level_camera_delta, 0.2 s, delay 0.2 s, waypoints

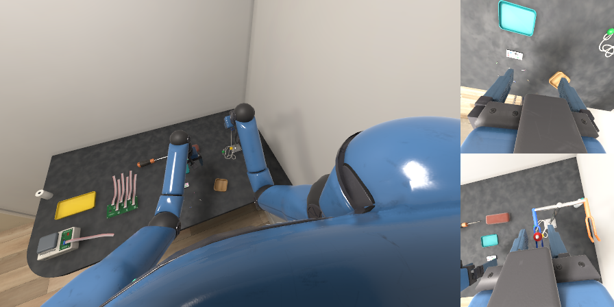R 6 596 552, -20 82 53, 94 0 34, 43. L -200 731 391, 0 100 0, 92 0 39, 94. Camera 913, 0 84 54, 100 0 0

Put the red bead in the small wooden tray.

R500499500500500500471 L500500500
